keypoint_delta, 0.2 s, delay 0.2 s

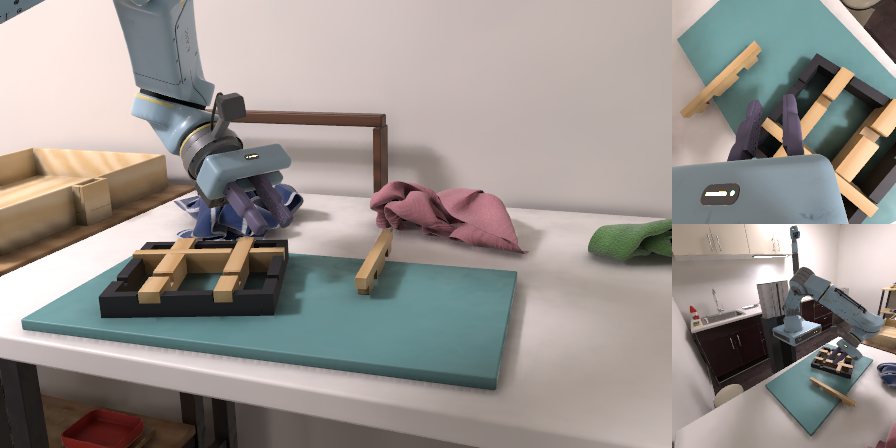R -86 212 726, 55 61 -57, -71 0 -70, 25. Camera 294, -1 29 96, 100 3 0

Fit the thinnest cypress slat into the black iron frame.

R509500480522501555544501539
